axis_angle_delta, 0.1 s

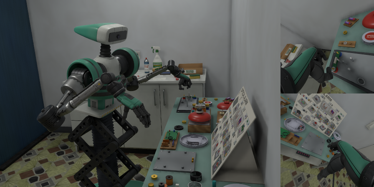R 430 -361 193, 1 0 -100, 100 9 0, 96, tips 15 -12 123, 21 106 124, 4 106 125, -13 107 122, -28 104 102. L 321 556 77, 0 0 -100, -51 -86 0, 15, tips 18 -26 107, 18 -68 107, 7 -44 69, -10 -39 61, -21 -39 55. Base. Camera 1020 -1348 648, -47 84 -28, 88 47 -7

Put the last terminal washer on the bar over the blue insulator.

right position: 0.0 0.0 0.0; thumb: 0.0 0.0 0.0; index: 0.0 0.0 0.0; middle: 0.0 0.0 0.0; ring: 0.0 0.0 0.0; little: 0.0 0.0 0.0
left position: 4.2 0.6 1.2; rotation: 0.00 0.00 -1.00 4.5; gripper: 1.5; thumb: 0.0 0.0 0.0; index: 0.0 0.0 0.0; middle: 0.0 0.0 0.5; ring: 0.0 0.0 0.2; little: 0.0 0.0 0.3
base: 0.0 0.0 0.0
